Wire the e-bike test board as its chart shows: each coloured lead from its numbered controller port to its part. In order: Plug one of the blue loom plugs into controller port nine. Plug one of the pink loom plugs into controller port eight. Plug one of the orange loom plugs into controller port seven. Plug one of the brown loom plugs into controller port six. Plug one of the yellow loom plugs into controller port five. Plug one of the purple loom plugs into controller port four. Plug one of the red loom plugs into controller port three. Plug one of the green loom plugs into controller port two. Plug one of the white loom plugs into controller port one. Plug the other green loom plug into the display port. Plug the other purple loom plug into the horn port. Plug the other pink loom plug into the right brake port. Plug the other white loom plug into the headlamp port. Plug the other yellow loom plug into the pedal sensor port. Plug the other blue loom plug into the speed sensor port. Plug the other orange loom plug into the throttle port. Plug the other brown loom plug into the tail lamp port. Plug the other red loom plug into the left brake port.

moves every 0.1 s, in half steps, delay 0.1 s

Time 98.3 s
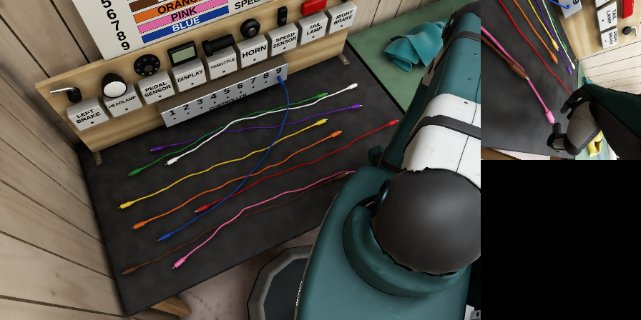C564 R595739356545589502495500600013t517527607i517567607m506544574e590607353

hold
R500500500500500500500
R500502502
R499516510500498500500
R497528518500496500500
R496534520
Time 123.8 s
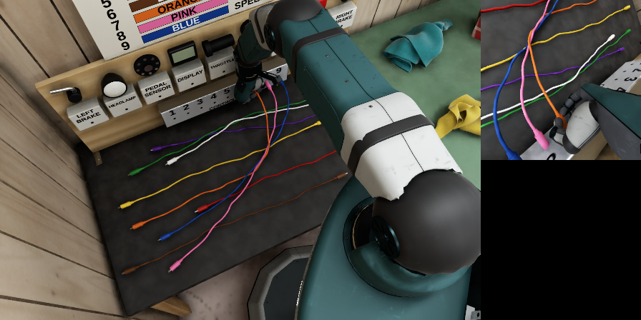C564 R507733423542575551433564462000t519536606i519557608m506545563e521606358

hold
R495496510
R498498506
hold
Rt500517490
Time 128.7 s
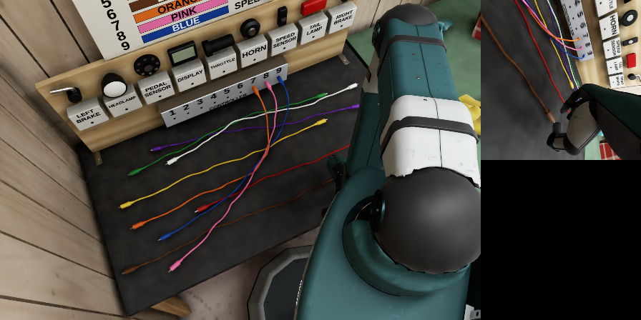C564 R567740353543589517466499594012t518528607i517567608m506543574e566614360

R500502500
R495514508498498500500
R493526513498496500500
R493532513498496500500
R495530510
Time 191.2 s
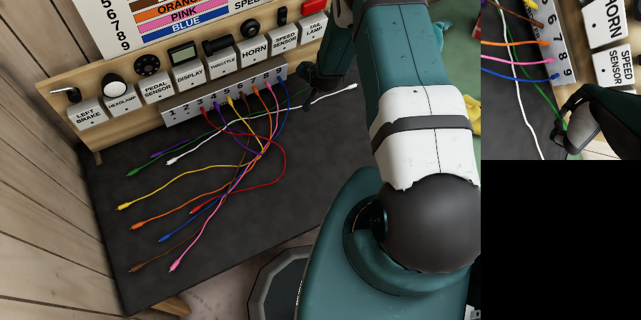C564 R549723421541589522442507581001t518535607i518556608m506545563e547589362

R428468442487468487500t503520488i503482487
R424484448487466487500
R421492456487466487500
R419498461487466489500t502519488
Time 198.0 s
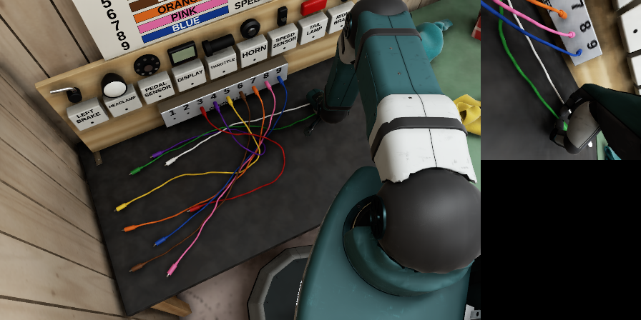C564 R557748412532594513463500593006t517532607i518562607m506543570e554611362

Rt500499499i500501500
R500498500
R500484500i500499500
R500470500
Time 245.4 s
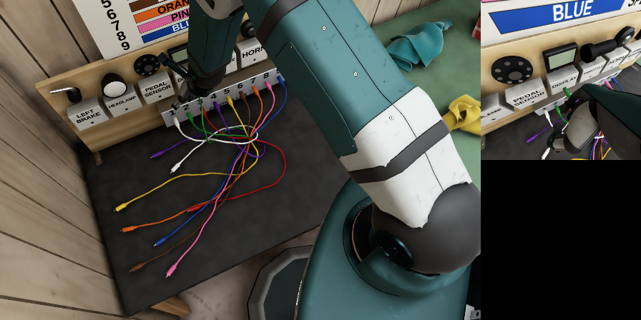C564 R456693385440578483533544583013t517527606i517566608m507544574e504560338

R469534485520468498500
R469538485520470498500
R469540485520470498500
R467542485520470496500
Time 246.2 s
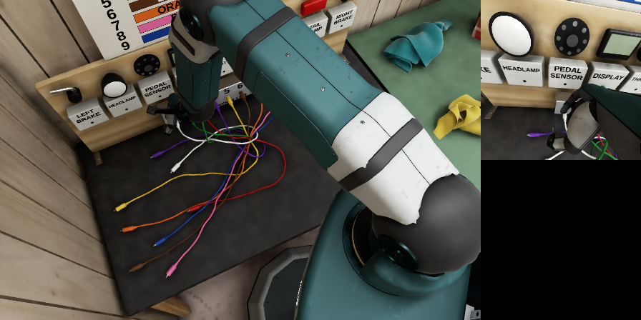C564 R443710379453586482493517598013t517527606i517566608m507544574e494577338

R467568485522472496500
R471578488520474496500
R473586488520478498500
R479588492514484499500
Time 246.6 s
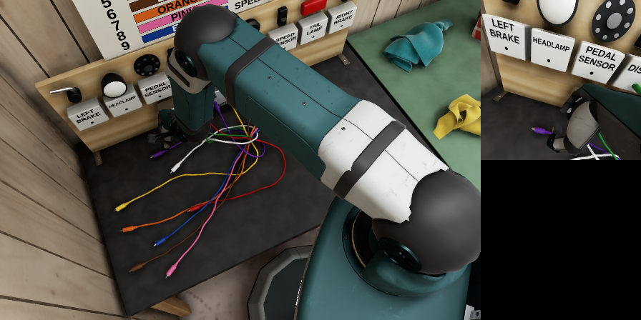C564 R437725377459590487473502596013t517527606i517566608m506544574e489592338

R486582495508490499500
R494558500504496500500
R498534502
R500516502
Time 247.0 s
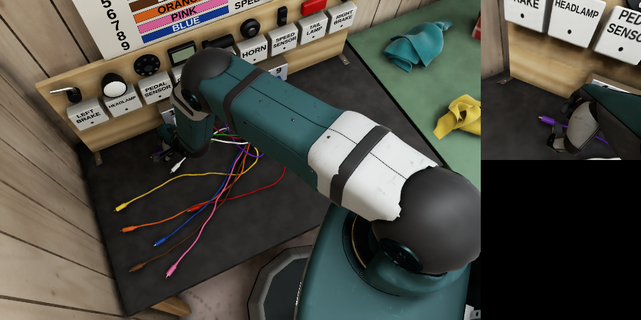C564 R434740376461591489467497594013t517527606i517566608m506544574e488610336

hold
R502500500500500500500
hold
R498502500
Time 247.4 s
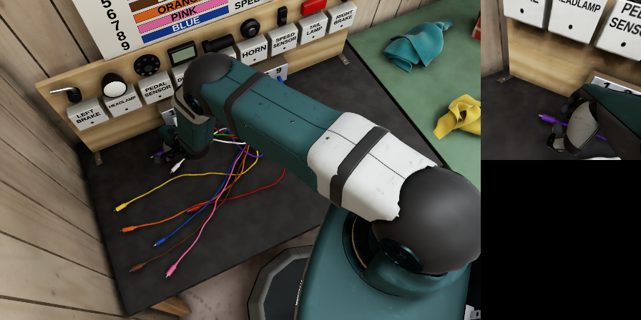C564 R434741376461591489467497594013t517527606i517566608m506544574e489612336

R488512503498500500500
R477524506496500498500
R477528506496500498500
R486530503
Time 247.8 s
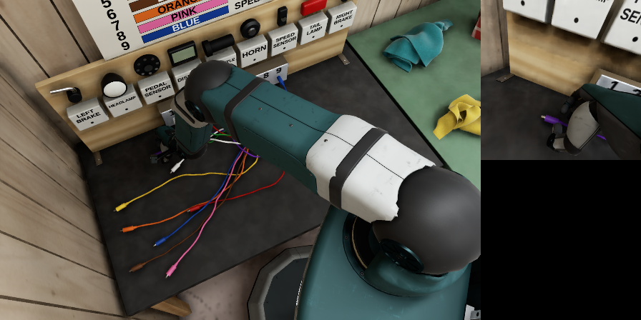C564 R431744377461591487467499594013t517527606i517566608m506544574e489615335

R494526504
R498520502500500500500
R500510500
hold
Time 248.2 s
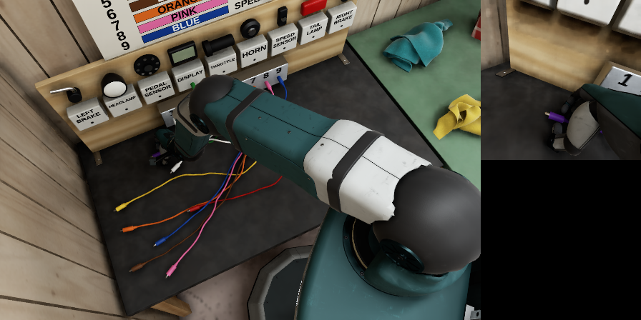C564 R430749377462591487467500594013t517527606i517566608m506544574e489622333

Rt500504500i500495500
hold
hold
Rt500503500i501495500
Ri501495500
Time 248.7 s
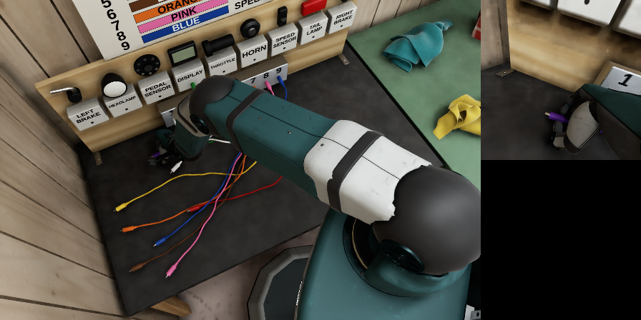C564 R430749377462591487467500594007t518530606i518562608m507544574e489622333

Rt500502500i501495500
Rt500503500i501495500
Rt500502500i499500500
Rt501506497i501494496m500500499
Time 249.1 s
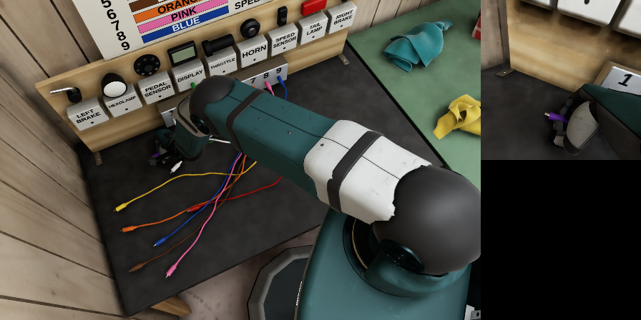C564 R430749377462591487467500594003t518533606i519557608m507544574e490622333

Rt501513493i502488492m500500497
Rt502518489i504483488
R500498500t501513493i502487493m500500497
R500494500t501512494i501488494m500500497
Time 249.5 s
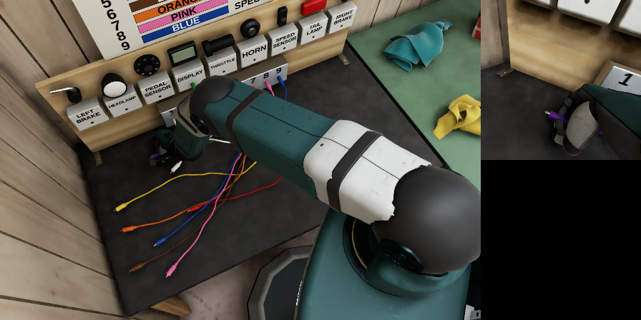C564 R430749377462591487467500594000t518534606i520556607m507544572e490623333

R500488500t500507497i501492497m500500497
R500480502m500500497
R500470502t500508496m500500497
R500468500m500500497
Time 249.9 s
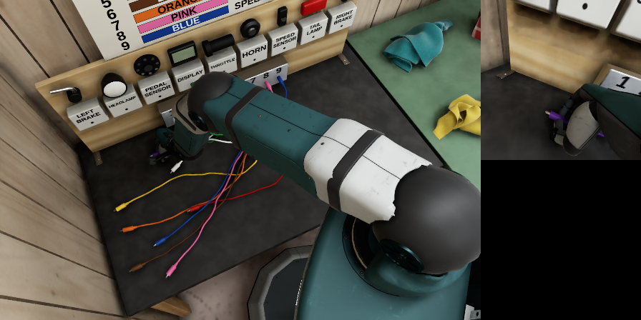C564 R430747377462591487467500594000t518534606i519556608m507544568e489620334

R500478498
R500492498m500500497
R498498500
hold
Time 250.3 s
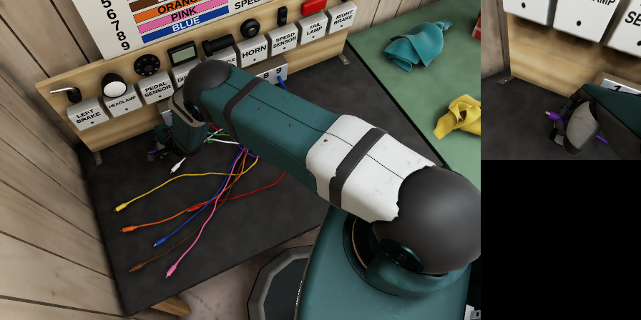C564 R430742377462591487467500594000t518534606i519556608m507544565e488615334

R502496498m500501499
R509472489498502500500
R516444479494504500500
R522418472494504500500t501509495i502491495
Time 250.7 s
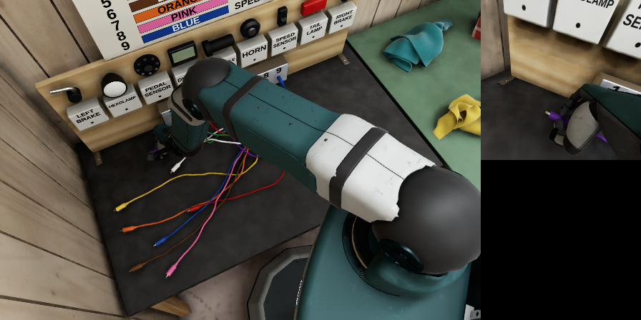C564 R431740376462591486467500595001t518534606i519556608m507545563e488612335

R527406464492504499500t501511494i502489494
R529400460492506499500t501513492i502488492
R529402458490506499500t501515491i502486491
R532406454490506499500t502517490i501485490
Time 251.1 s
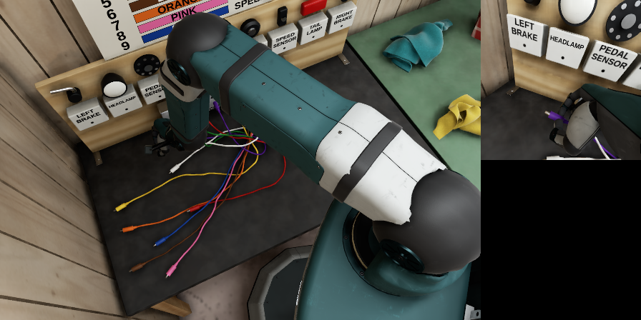C564 R435725370461591484470504595001t518534606i520555608m507545563e487590335

R538412449488508499500t502519488i501483488
R553428442486512499500
R567446439482516499500t502518489
R582462452482522499500
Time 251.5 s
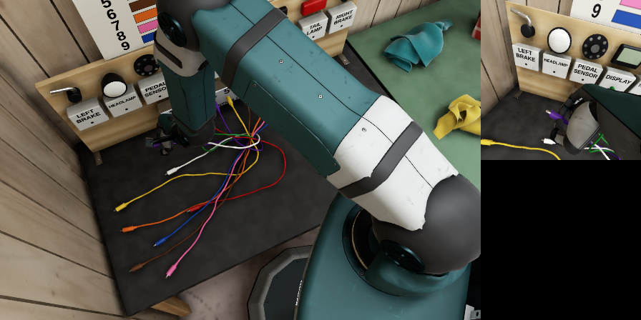C564 R445704359459589479477512596000t518535606i519555608m507545563e490569331

R595472471482528499500
R599482494482532499500
R596490510484534499500
R593496521486536499500
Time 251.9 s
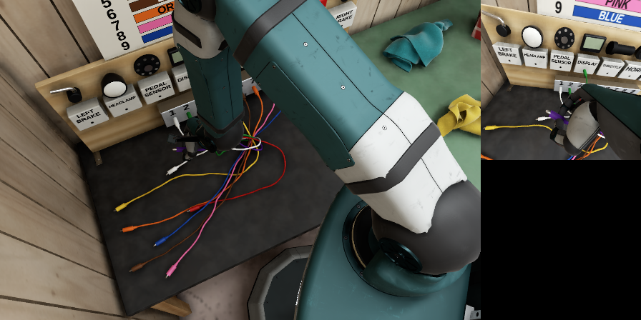C564 R463698353455586476495524597000t518535606i520555608m507545563e497559331

R590498529488536501500
R590500531488536501500
R590500531490536501500
R588500531490536501500t502516490i502484490m500500499
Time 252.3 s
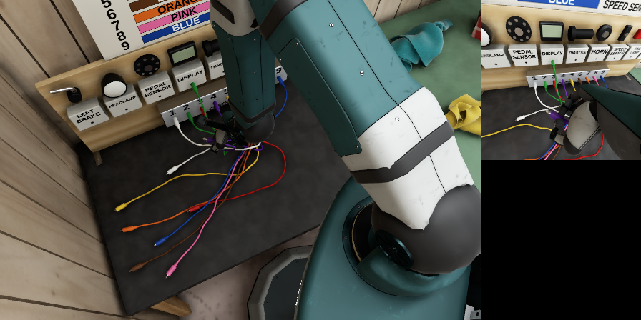C564 R481697357449584481519533592000t518535606i520555608m507545563e506557338

R586500533490536501500t503517489i503484489
R581500535490536501500t503518489i503483489
R575500538490536501500t502516490i503485490
R569502546488536501500t501517490i503484489
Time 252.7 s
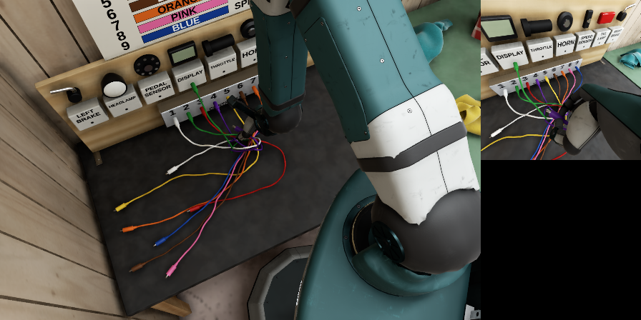C564 R496697363444582488539539583000t519535606i519555608m507545562e518556344

R560504555488536503500t501515491i503486490
R549504564488534503500t501517490i503484489
R538504573486534503500t501516490
R528504582486532503500t501517490i503484489
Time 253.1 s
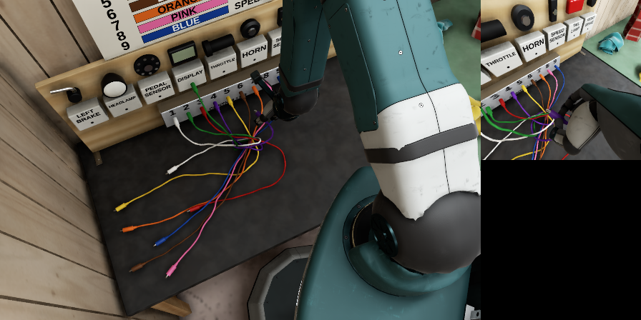C564 R509697375440580497560547564000t519535606i519555608m507545562e528555348

R517506590486530503500t501518489i503483488
R509506593486528503500
R501506590486528503500
R497508586488524503500
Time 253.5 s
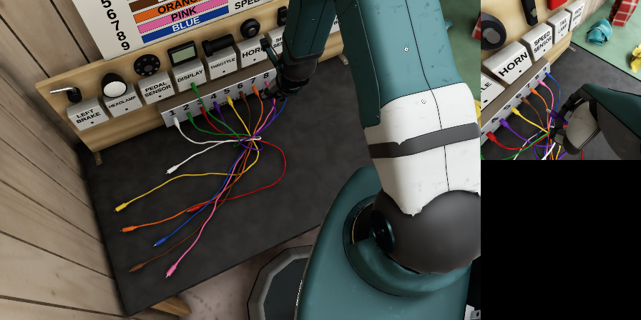C564 R512699393438578502571555544000t519535606i519555608m507545562e532558351

R495510582490520501500
R490514573492514501500
R485516563496508502500
R484516547
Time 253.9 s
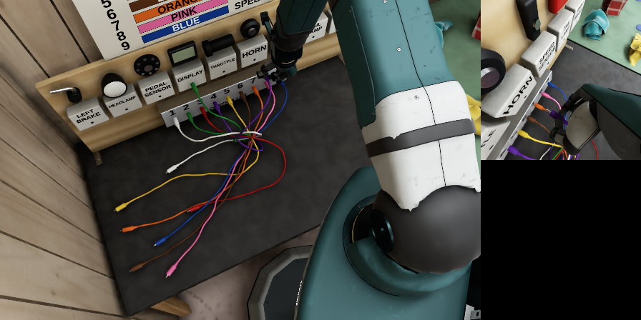C564 R511701410437578505575559528000t519535606i519555608m507545562e532566355

R487512531
R493506517
Rt501516491i503484490
Rt500512493i502488492m500501500
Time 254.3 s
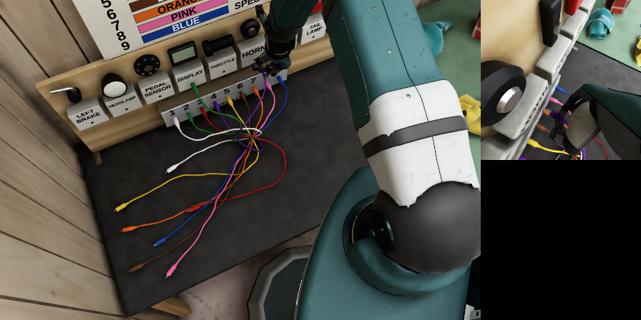C564 R508703417437577505576560527000t519535606i519555608m507545562e531572357

Rt500508496i502492495m500501499
Rt500507496
Rm500500501
hold
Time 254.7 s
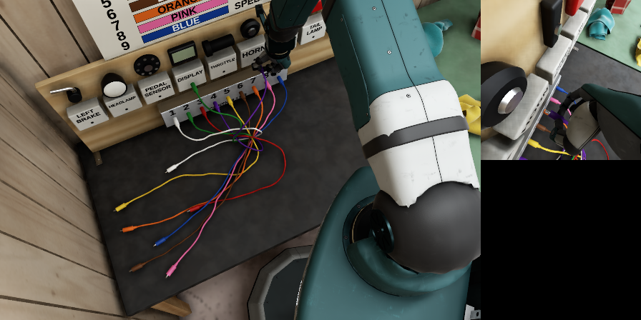C564 R508703418437577505576560527001t518535606i521556608m507546561e531572357

R500502504500498500500
R497502508502496500500
R497502512502494498500
R495502512502494498500
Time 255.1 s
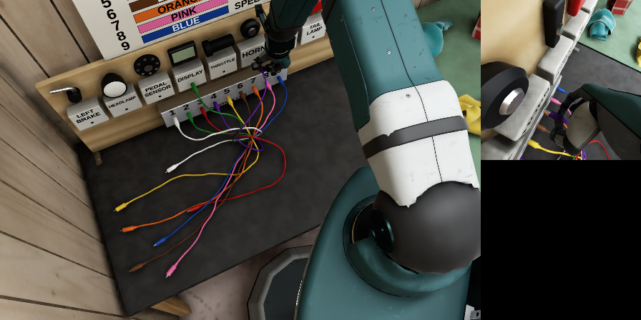C564 R508704418437577505575559528001t518535606i521556608m507545563e531573357

R495502510
R495500510502498500500
R497502508
R498508504
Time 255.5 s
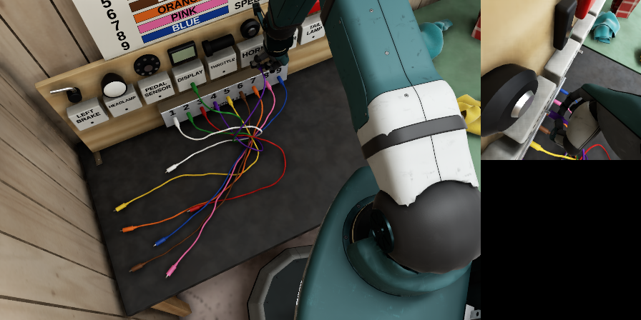C564 R507704420437578504575559531001t518535606i521556608m507545563e531574357

R500510502
R500510502t502510495i500490494
R500506504t502508495i500492495
R498498504
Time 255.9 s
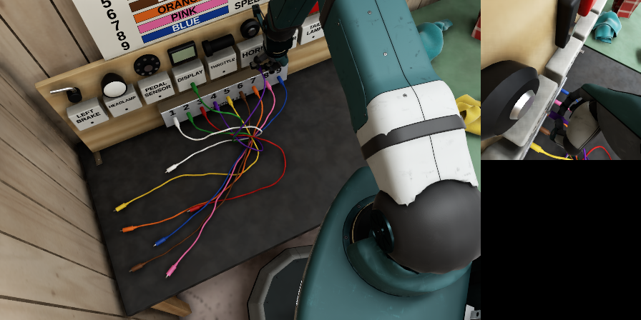C564 R507706421437578504575559531001t518535606i520556608m507545563e531576358

R498494506t502510494i501490494
R497492510500498500500t502512493i501488493
R497492510t502514492i502486492
Rt503516491i503485490
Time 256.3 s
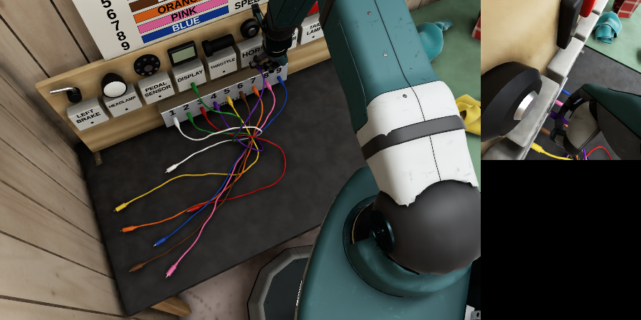C564 R507705421437578504574559532001t518535606i519556608m507545563e531576358

Rt503518489i503483488
Ri504483488
hold
R499498508
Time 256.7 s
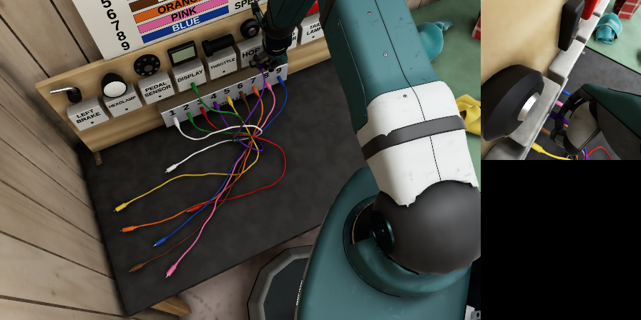C564 R507705422437578504574559532001t518535606i519555608m507545563e531576358

R497498510
R495498514
R495498516
R492498519
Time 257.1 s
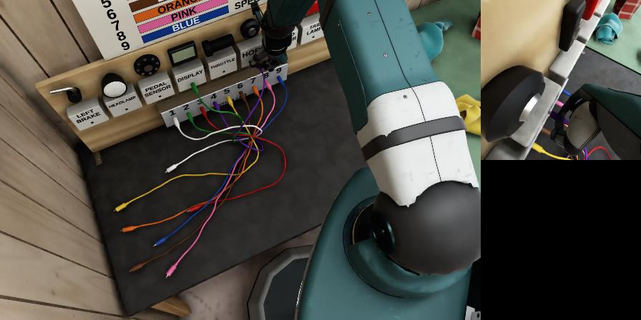C564 R506705422437578503574559532000t517535606i519556608m507545563e531576358

R492498521
R492496521
R495498514
hold
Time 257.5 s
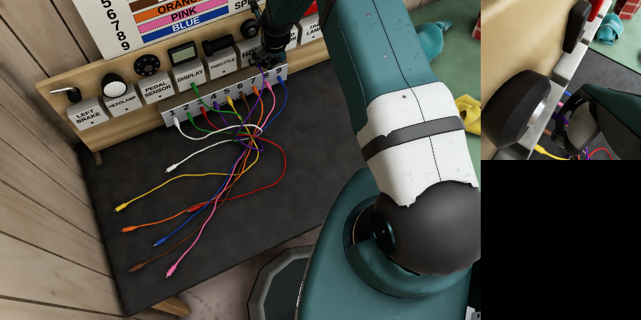C564 R506705423437578503574559532000t517535606i519556608m507545563e531577358

hold
R497498510
R500498506
hold
Rt502514493i503487491
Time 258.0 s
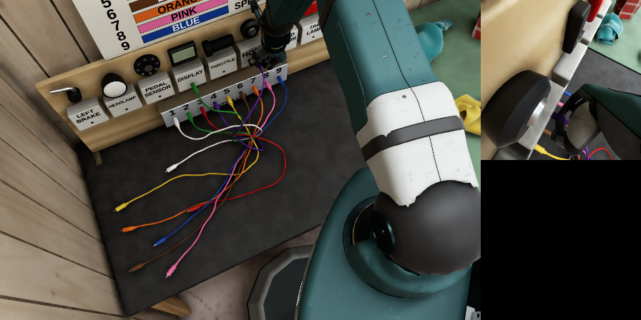C564 R506705423437578504574559532000t517535606i519556608m507545563e531577358

Rt501505498i501495498
Rt500499500i500501500
Rt500497500i500503500
Rt500495500i499505500
Rt500491500i498511499m500499505
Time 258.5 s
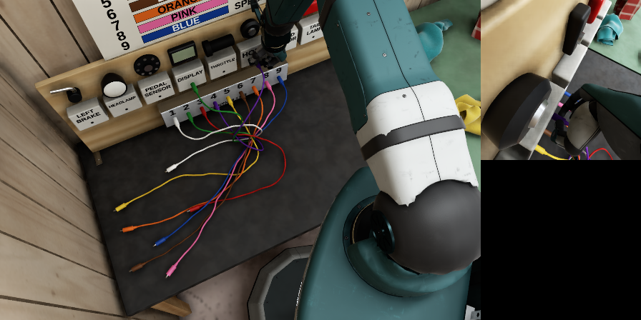C564 R506704424437578504574559532002t516534606i519557608m507545563e531577358

Rt501491502i499509500m500498507
Rt501497501i499505500m500498507
R502496498t501501500m500500506
R515484491500502500500m500500505
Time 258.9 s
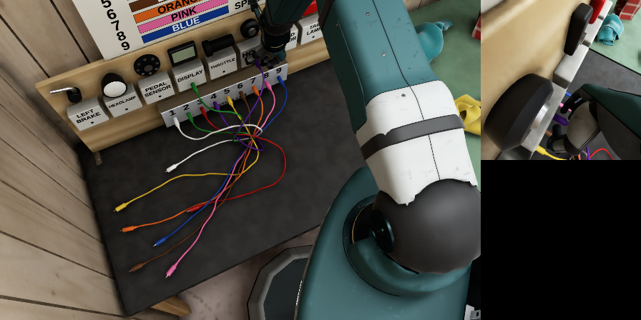C564 R506704424437578504574559532015t517525607i517567608m507544568e531577358

R530466478500504500500
R538450457500504500500
R535444435502502500500
R513456415506490498500
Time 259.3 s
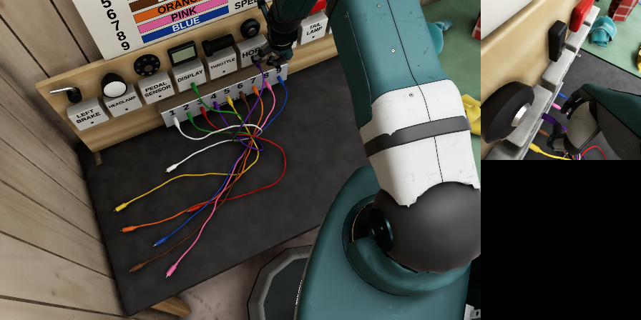C564 R511698420437578505575558531013t517527606i517567608m507543574e533568356

R486474403508478499500
R464490399510470497500
R454500402510466497500
R449504408512464497500
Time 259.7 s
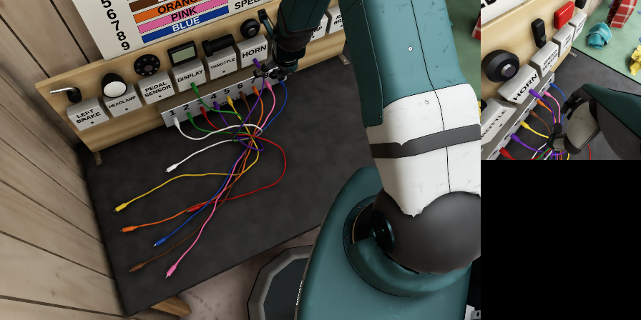C564 R510692401438578502571555544013t517527606i517567608m507543574e532555349

R449506410512464497500
R451506412512464497500
R451506412512464497500
R451506414512464499500
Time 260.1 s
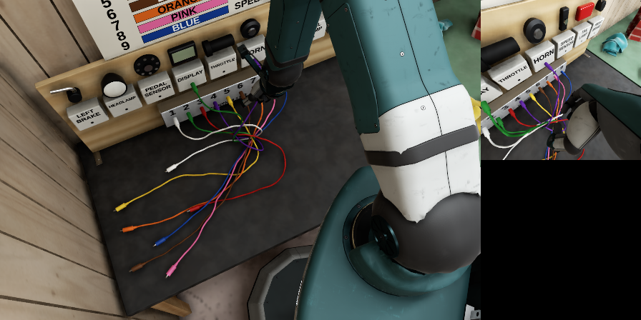C564 R500693382440580493558549565013t517527606i517567608m507543574e524552345

R453506416512464499500
R454506418512464499500
R454506420512464499500
R454506422510464499500
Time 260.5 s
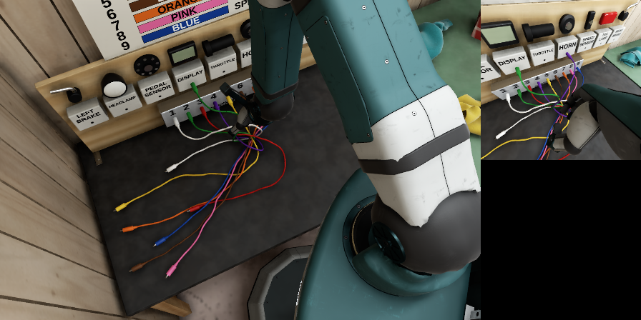C564 R491694364444582486539541582013t517527606i517567608m507543574e515553341

R456506422510464499500
R456506422512464501500
R456506424512464501500
R458506424512464501500
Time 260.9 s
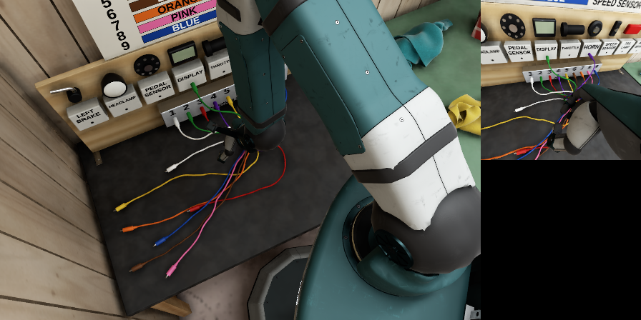C564 R483695349450584479516533593013t517527606i517567608m507543574e505555336

R458506426512464501500
R460504427512464501500
R460506427510464501500
R460506427512464503500
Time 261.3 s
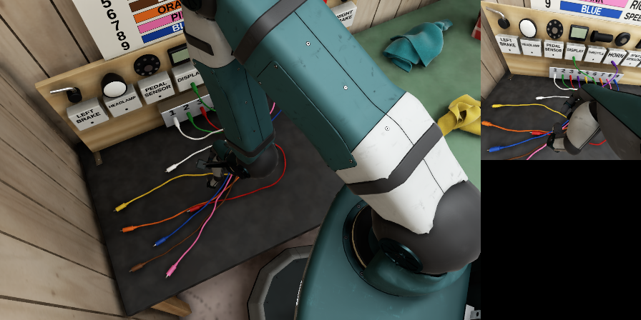C564 R475697334456586474491525596013t517527606i517567608m507543574e495559329

R462504429512464503500
R462504429512464503500
R462504429512464503500
R462506427512464503500
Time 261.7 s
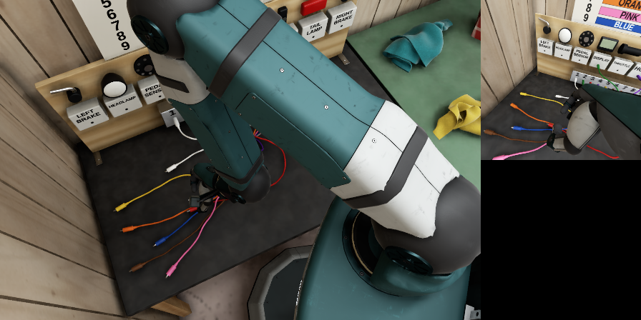C564 R468698320462588471466516593013t517527606i517567608m507543574e485562319

R462506427512464505500
R462512427512464505500
R462522427512464505500
R463542431510468505500
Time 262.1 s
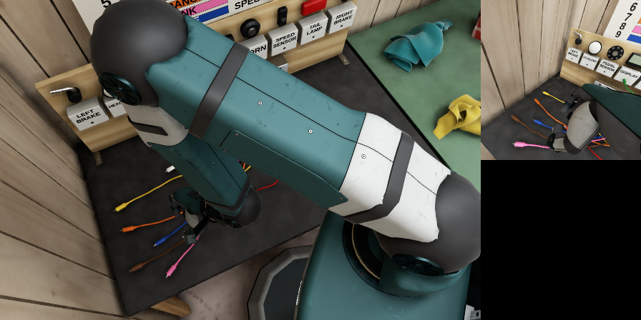C564 R460699305468590469443507582013t517527606i517567608m507543574e477566308

R467562439508472505500
R477580458506480502500
R486588477504488502500
R493592489
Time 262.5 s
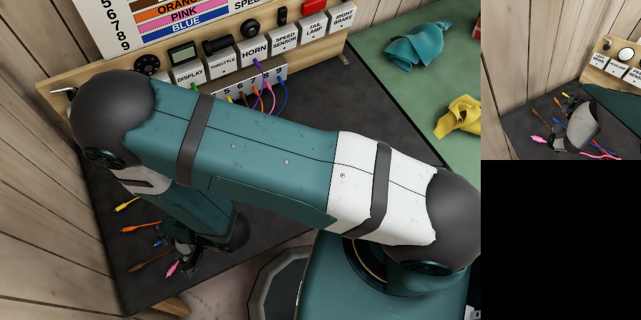C564 R454711293472591469427501569013t517527606i517567608m507543574e469580298

R496592498
R498592500
R498586502
R500568502
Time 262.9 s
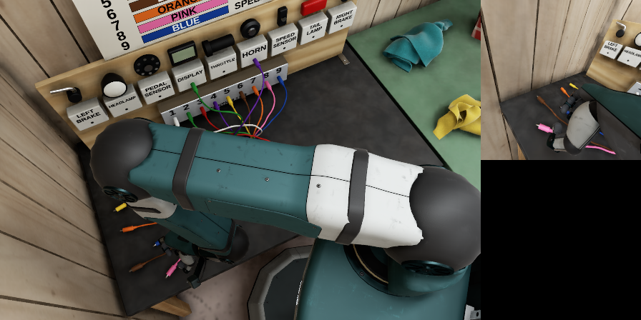C564 R452731292472591469426500567013t517527606i517567608m507543574e467600297

R500546502
R500522502
R500508502
hold
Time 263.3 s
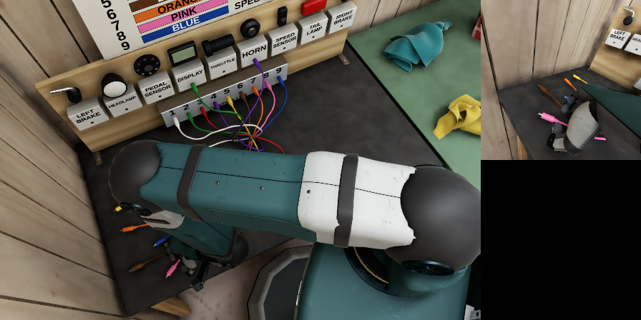C564 R452741292472591469426500567013t517527606i517567608m507543574e468610297

hold
hold
hold
R486508495500498500500
R475518490500496500500
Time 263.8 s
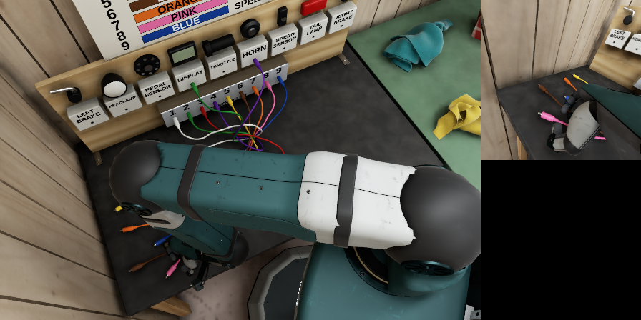C564 R452742292472591469426500567013t517527606i517567608m507543574e468610297

R473526490
R481528492500498500500
R490526495
R498520498
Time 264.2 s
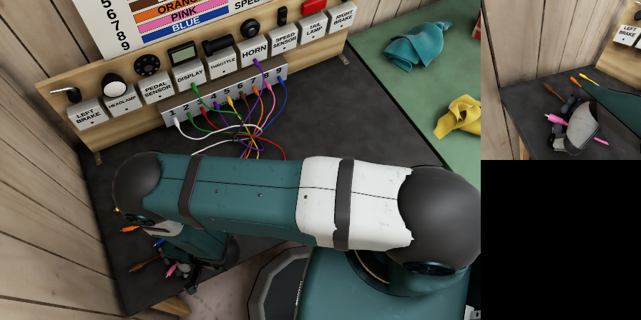C564 R447747290473591468424500565013t517527606i517567608m507543574e468614295

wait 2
R500502500500500500500
Rt500504500i500495500
hold
Ri501495500
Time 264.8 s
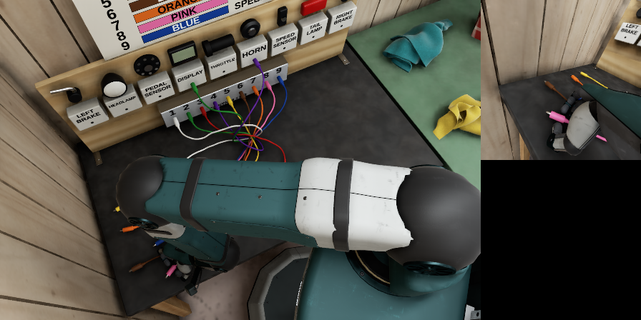C564 R447749290473591468424500565013t517527606i517566608m507543574e468616294

Rt500503500i501495500
Ri501495500
Rt499498500i500495500
Rt499496500i500495500
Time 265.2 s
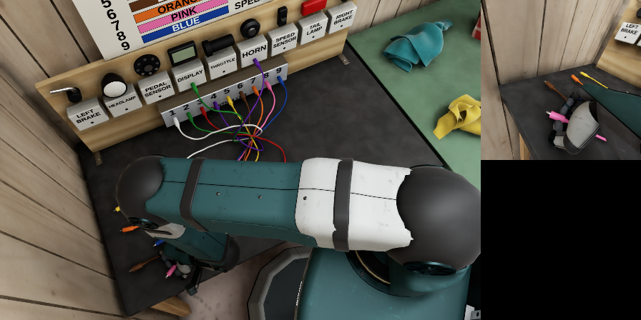C564 R447749290473591468424500565004t518532606i519559608m507543574e468616294

Ri500495500
Ri501495500
Ri500498500
Rt501507498i501495497m500500499
